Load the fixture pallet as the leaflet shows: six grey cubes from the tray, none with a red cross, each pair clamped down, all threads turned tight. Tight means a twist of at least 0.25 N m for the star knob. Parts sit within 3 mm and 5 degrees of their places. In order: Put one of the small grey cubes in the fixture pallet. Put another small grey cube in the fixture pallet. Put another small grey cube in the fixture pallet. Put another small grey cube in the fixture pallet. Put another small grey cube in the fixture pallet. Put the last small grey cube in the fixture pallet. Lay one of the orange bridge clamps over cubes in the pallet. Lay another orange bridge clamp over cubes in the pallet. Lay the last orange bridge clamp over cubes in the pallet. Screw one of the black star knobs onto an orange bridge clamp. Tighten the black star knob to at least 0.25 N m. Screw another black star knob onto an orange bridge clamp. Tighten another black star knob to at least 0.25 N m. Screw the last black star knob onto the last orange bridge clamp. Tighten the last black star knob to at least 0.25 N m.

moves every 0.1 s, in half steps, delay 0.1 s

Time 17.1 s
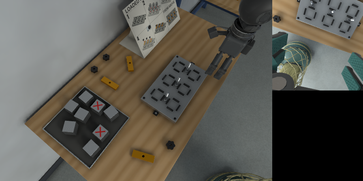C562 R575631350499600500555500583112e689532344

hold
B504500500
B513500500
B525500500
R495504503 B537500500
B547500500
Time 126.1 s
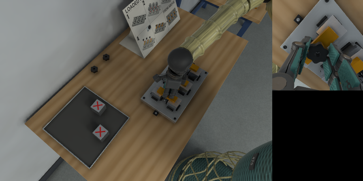C562 R542689353501600500535500594037e634608425

R497500499501600502500
R498500501502600499500e499490498
R498500501500602500500e502496499
R498500501500602500500e502494499
R498500501502600499500e500494500
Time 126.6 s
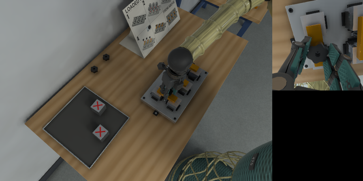C562 R542689353500600499597500526037e635606425

R498500501502600499500
R498500501502588499500e500494500
R500500500502550499500
R500500500500516500500
hold
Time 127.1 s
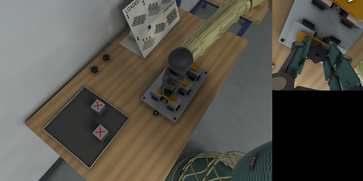C562 R542689353500600499591500458037e635605425

hold
R500500500500498500512
R500500500500492500500
R500500500500456500500
R500500500500420500500e497504499
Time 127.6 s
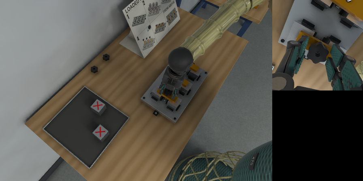C562 R542689353500600499593500464049e635605425

R500500500500402500500e502512504
R500500500500400500500
R499498498500400500500e498506501
R499498498500400500500e496512500
R499500498500398500500
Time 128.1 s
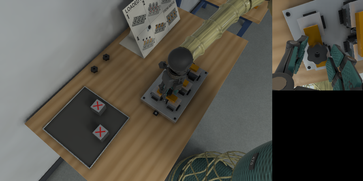C562 R542689353500600499586500552049e635608425

R500502500500400500500e498508501
R500500500500400500500
R500500500500400500500e497508499
R499498498500398500500e498510501
R501500497500400500500
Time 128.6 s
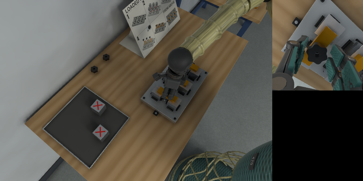C562 R542689353500600500508500600049e635609426

R502500499500400500500e504506503
R502500499500400500500e501510502
R500500500500400500500e501510502
R497500499500400500500
R499500498500398500500e497506499
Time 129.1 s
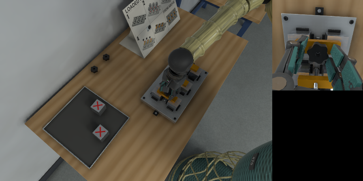C562 R542689353500600500424500565049e635611426

R500498500500398500500
R500498500500400500500e504510503
R500500500500400500500
R502502499500400500500e503506501
R499500498500400500500e501510502
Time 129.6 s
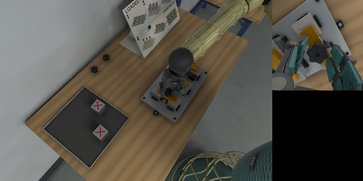C562 R542689353500600500403500475049e635612426

R499500498500400500500
R500498500500400500500e503502501
R502498499500400500500e503506501
R502500499500400500500
R500500500500410500500e504508503
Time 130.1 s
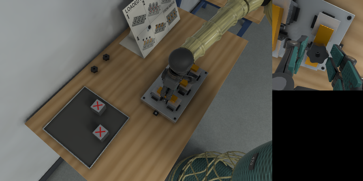C562 R542689353499600500464500407049e636614427

R499500498500428500476
R499500498500454500500
hold
R500500500500514500500
R500500500500542500500e500502500
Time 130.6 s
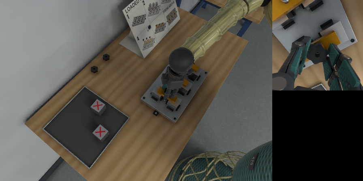C562 R542689353499600500507500400037e636614427

R500500500500566500500
R500500500500586500500e500498500
R500500500500598500500
R500500500500600500500e500496500
R500500500500600500500
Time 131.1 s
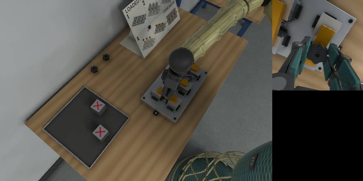C562 R542689353499600500439500421036e635613427

R500500500500602500500e496496497
R500500500502602499500
R500500500502600499500e497494499
R500500500500600500500e500500500
R500500500500600500500
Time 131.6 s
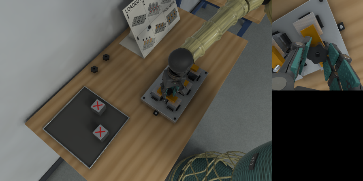C562 R542689353500600500400500503036e635612426

R500500500502602499500e495494498
R500500500502600499500
R500500500500600500500e499494498
R500500500501602502500e499498498
R500500500502600499500
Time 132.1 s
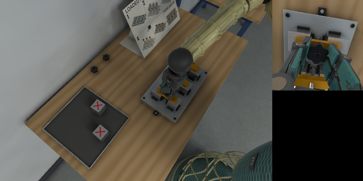C562 R542689353500600500445500583036e635611426

R500500500502600499500e497496499
R500500500502602499500
R500500500503602501500e500494500
R500500500503600501500
R500500500502600499500e496492497
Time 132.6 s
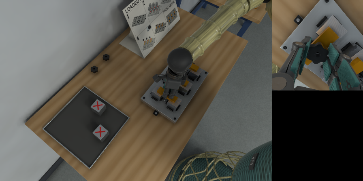C562 R542689353500600500535500594036e635609426

R500500500500600500500
R500500500500600500500e502494499
R500500500502600499500
R500500500500602500500e502494499
R500500500500602500500e502496499
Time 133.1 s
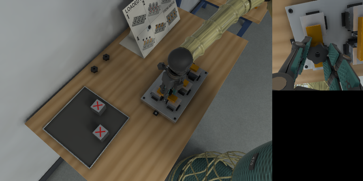C562 R542690353500600499597500526036e635607425

R500500500500600500500e499496498
R500500500500588500500
R500500500500550500500
hold
hold
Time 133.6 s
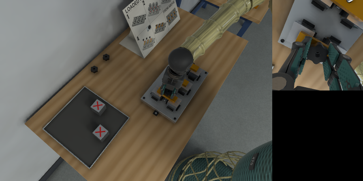C562 R542690353500600499591500458036e635605425

R500500500500498500513
R500500500500492500500
R500500500500456500500e497506499
R500498500500420500500e498512501
R500498500500404500500e498512501
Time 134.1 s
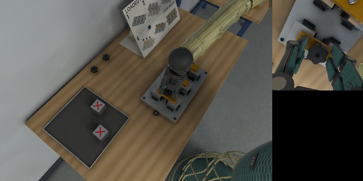C562 R542690353500600499598500479049e635606425

R499500498500400500500e496508500
R499500498500398500500e496508500
R499500498500400500500
R500500500500400500500e501508502
R500500500500398500500
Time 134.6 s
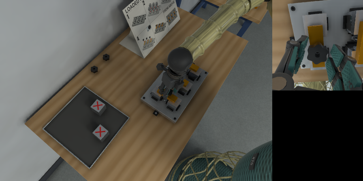C562 R542690353500600499574500567049e635608425

R500500500502398499500e499510503
R499498498502400499500
R501500497500402500500e501508502
R501500497500400500500
R502500499500400500500e501510502
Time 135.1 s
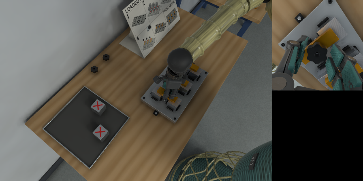C562 R542690353500600500489500599049e635610426

R500500500499400498500
R500500500499400498500e501508502
R499498498500400500500
R499500498500400500500e501508502
R499498498500400500500
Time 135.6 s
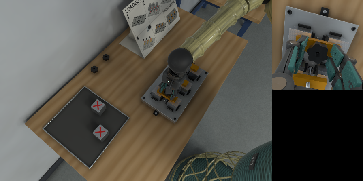C562 R542690353500600501413500549049e635611426

R500500500500400500500e504508503
R500500500500400500500
R500500500500398500500e504510503
R499500498500398500500
R501500497500400500500e504510503
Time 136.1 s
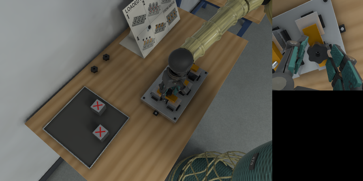C562 R542690353500600501410500457049e635613426

R500498500500400500500
R500500500500400500500e503506501
R499500498500400500500
R501500497499410498500e501508502
R500498500499428498476
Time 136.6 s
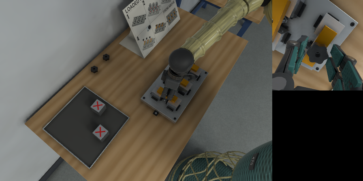C562 R542690353499600500481500402049e636614427

R500500500500456500500
hold
R500500500500512500500
R500500500500540500500e500502500
R500500500500566500500
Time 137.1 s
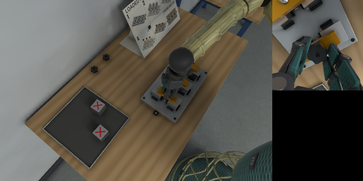C562 R542689353499600500500500400036e636615427

R500500500500588500500e500498500
R500500500500598500500
R500500500500600500500e499494498
R500500500500600500500e496498497
R500500500500602500500
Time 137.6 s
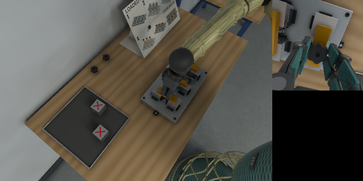C562 R542689353499600500425500434036e635613426

R500500500500602500500e496496497
R500500500502600499500
R500500500502600499500e495496498
R500500500502600499500
R500500500502600499500e497494499
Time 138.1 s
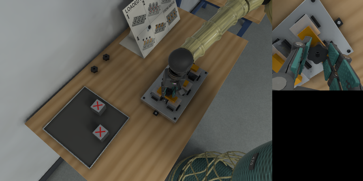C562 R542690353500600500403500522036e635612426

R500500500502602499500e497496499
R501500502502600499500
R501500502502600499500e497494499
R501500502502600499500
R501500502500602500500e499496498
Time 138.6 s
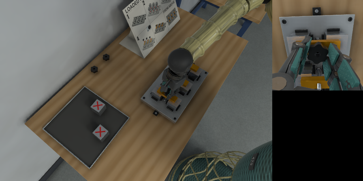C562 R542690353501600500461500592036e634610426

R500500500500602500500
R500500500500600500500e499496498
R500500500500600500500
R500500500502600499500e500496500
R500500500502602499500
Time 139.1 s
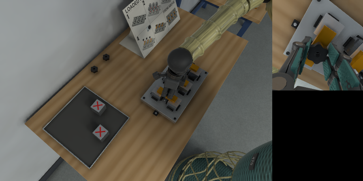C562 R542690353501600500552500585036e635609426

R500500500500600500500e502494499
R500500500502600499500e500496500
R500500500502600499500
R500500500502600499500e496492497
R500500500502602499500
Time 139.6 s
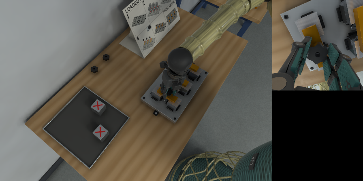C562 R542690353500600499600500508036e635607425

R500500500500588500500e498492496
R500500500500550500500
R500500500500516500500
hold
hold
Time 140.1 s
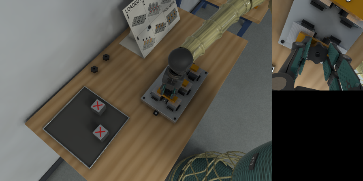C562 R542690353500600499591500458036e635606425

R500500500500498500513
R500500500500492500500
R500500500500456500500e497504499
R499500498500420500500e496510500
R499500498500404500500e496510500
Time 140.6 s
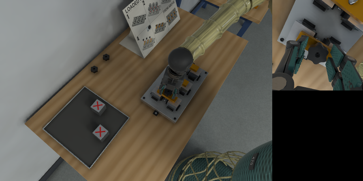C562 R542690353500600499598500479049e635607425

R500500500500400500500e498508501
R500500500500400500500e498508501
R500500500500398500500e498508501
R499500498500398500500
R501498497500400500500e497504499
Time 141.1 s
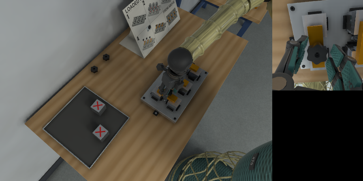C562 R542690353500600499574500567049e635608425

R501498497500400500500e498512501
R500500500500400500500
R500500500500400500500e497506499
R499500498500400500500
R499500498500400500500e501508502
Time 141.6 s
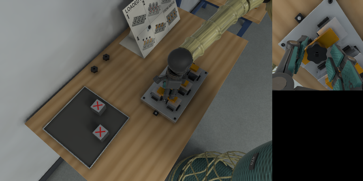C562 R542690353501600500489500599049e635610426

R500500500500400500500
R502500499500400500500e504508503
R499498498500400500500
R499500498500400500500e501508502
R500500500500400500500
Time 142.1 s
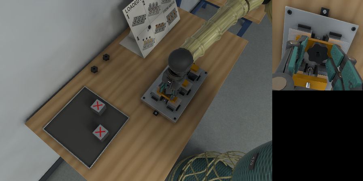C562 R542690353500600500413500549049e635611426

R500500500500400500500e501510502
R500498500500400500500
R500500500500400500500e500508500
R501500497500400500500
R501500497500400500500e504508503
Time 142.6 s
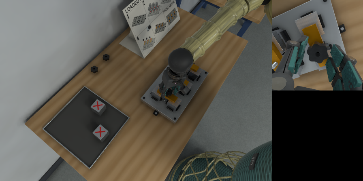C562 R542690353500600500409500458049e635613426

R500498500500398500500
R500500500500398500500e500508500
R499500498500400500500
R500500500500412500500e500508500
R500500500500428500476
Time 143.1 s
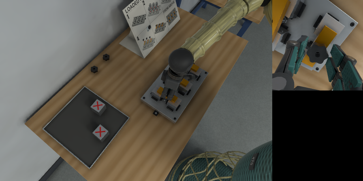C562 R542690353499600500480500402049e636614427

R500500500500454500500
hold
R500500500500520500500e500504500
R500500500500558500500
R500500500500584500500e500498500
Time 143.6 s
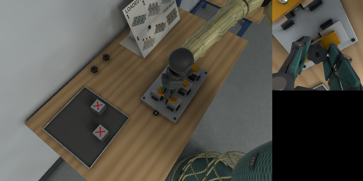C562 R542690353499600500496500400037e636614427

R500500500500596500500
R500500500500600500500e500498500
R500500500500600500500
R500500500500600500500e500498500
R500500500500600500500
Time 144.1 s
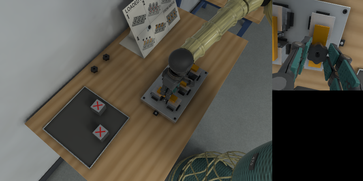C562 R542690353499600500419500441037e635613426

R500500500500602500500e496496497
R500500500502602499500
R500500500502600499500e497494499
R500500500502600499500
R501500502502600499500e497496499
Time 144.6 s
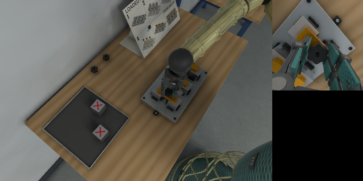C562 R542690353500600500405500532037e635612426

R501500502502602499500
R501500502502600499500e497496499
R501500502502600499500
R501500502502602499500e500494500
R500500500502602499500
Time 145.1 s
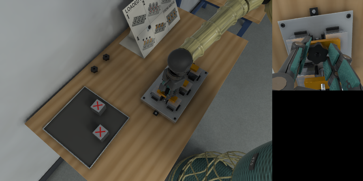C562 R542690353500600500470500595037e635610426

R500500500502600499500e497496499
R500500500502600499500
R500500500502602499500e500494500
R500500500502600499500
R500500500502592499500e500494500
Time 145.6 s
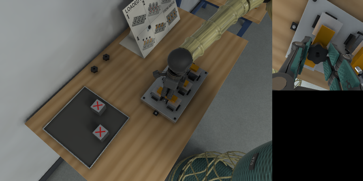C562 R542690353500600499561500579037e635609426

R500500500502580499500
R500500500502568499500
R500500500502558499500e497496499
R500500500502548499500
R500500500499540498500
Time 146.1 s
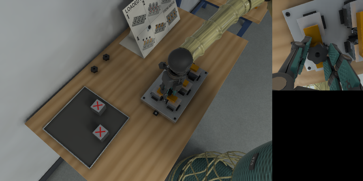C562 R542690353500600500597500526037e635608425

R500500500499532498500
R500500500500524500500
R500500500500516500500e500504500
hold
hold
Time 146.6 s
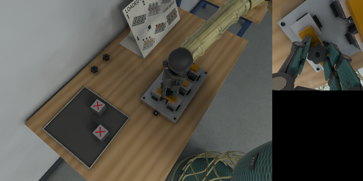C562 R542690353500600499600500505037e635607425

R500500500500504500519
hold
hold
hold
R499498498
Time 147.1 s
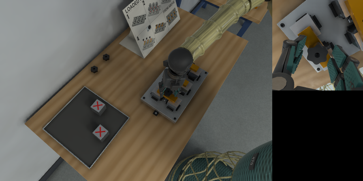C562 R542690353500600499600500504056e635607425

R499484498
R496466502502498499500
R475460520502482499500e496488497
R446466544499462498500e487498498
R424486565499446498500e473506496
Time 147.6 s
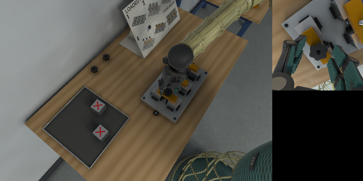C562 R538683356500600500599500513056e634605425

R411506576500436500500e463510495
R410520577501434502500e456520494
R410526577501434502500e451524492
R411528579501434502500e448528491
R411530579501434502500e444528489
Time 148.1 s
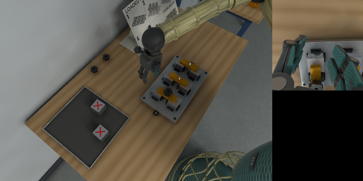C562 R514686376501600499575500566056e622610423

R410530577501434502500e443530487
R408528578502434504500e439526483
R408530578502434504500e437526479
R410530577504434503500e433534476
R410530577504434503500e429536472
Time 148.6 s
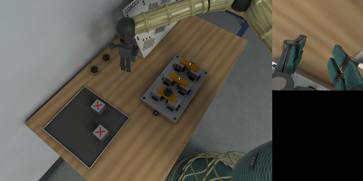C562 R490694398501600499522501598056e604619417

R409528575502434504500e426534467
R414526573502438504500e423530462
R420526567504444503500e426534458
R439520551504456503500
R459514533504470503500
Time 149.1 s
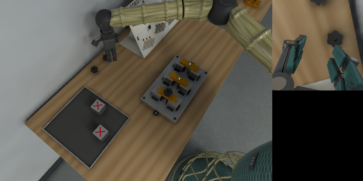C562 R467701417501600499466501594056e584627407

R477506521504482503500
R486502512503490501500
R494502506501496502500
R497502499501498502500
hold
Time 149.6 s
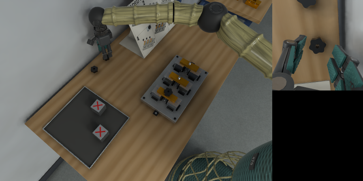C562 R462703422500600500454500589056e581629404

hold
R499512498500498500500
R499524498
R499536498500498500500
R499538498502498499500e496524497
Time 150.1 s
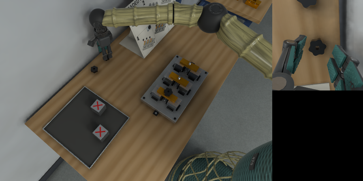C562 R462707421500600500453500588056e580631403

R502532499
R502520499
R500506500
R499502498
hold
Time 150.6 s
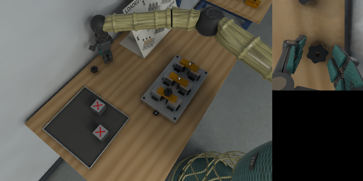C562 R462713421500600501453500588056e579634403

R500500500500500500469
hold
hold
hold
hold
